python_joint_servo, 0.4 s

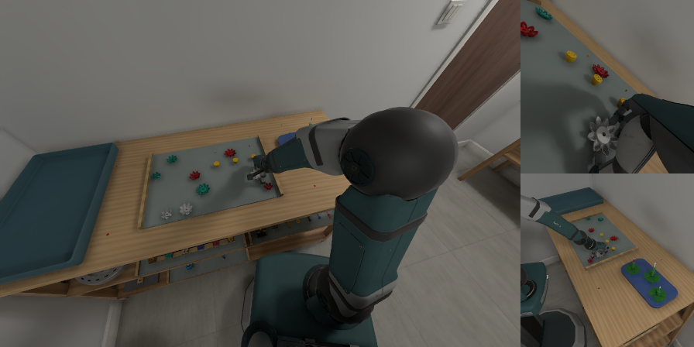R joints -28 13 131 -1 6, 466 236 7, -2 6 -100, 92 39 0, 32, tips 16 14 108, 15 79 109, 6 44 74. Torso joints 492. Camera 14 181 615, 60 6 -80, 10 -99 0
arm.servo_j([-0.487, 0.226, 2.283, -0.020, 0.103])
arm.gripper.move(0.032)
arm.move_thumb(0.016, 0.014, 0.108)
arm.move_index(0.015, 0.079, 0.109)
arm.move_middle(0.006, 0.044, 0.074)
torso.move(0.492)

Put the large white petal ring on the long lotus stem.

arm.gripper.move(0.024)
arm.move_thumb(0.016, 0.018, 0.107)
arm.move_index(0.017, 0.071, 0.108)
